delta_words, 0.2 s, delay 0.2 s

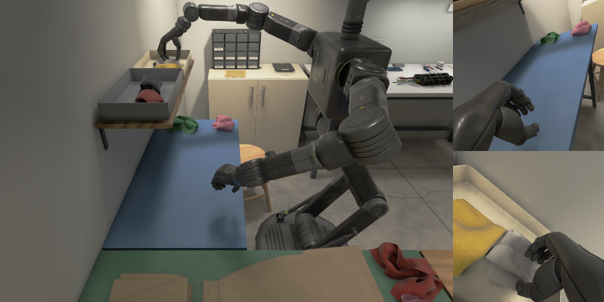R -265 358 1356, -2 100 0, -100 -2 -2, 46, tips 15 16 124, 21 77 125, 4 78 126, -13 78 122, -28 80 109. L 11 636 748, -1 96 28, 72 20 -67, 22, tips 15 -28 125, 21 -65 125, 4 -66 126, -13 -66 122, -28 -68 109. Base. Camera 1538, 0 55 84, 100 0 0

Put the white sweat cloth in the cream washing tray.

R right 2 down 10 tipright 1 close 8t501508499i500496499m500498499r500494500l501494500 L right 0t500499500i500500500m500500500r500500500l500500500 B500500500
